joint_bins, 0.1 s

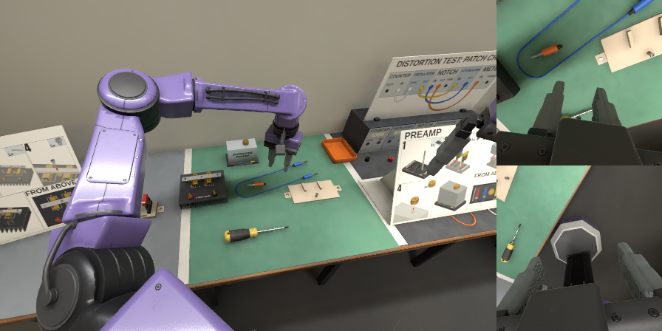R joints 146 23 59 83 101 117 -172, 477 -107 385, 0 0 -100, 0 -100 0, 94. L joints 121 42 54 91 -39 -93 77, 548 242 153, -1 1 -100, 20 -98 -1, 38. Torso joints 728. Base. Head 36 46. Camera 116 47 623, 56 41 -72, 59 -81 0

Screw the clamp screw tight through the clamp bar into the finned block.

128 128 128 128 128 128 128 255 123 110 128 111 134 130 145 104 128 128 128 128 128 128
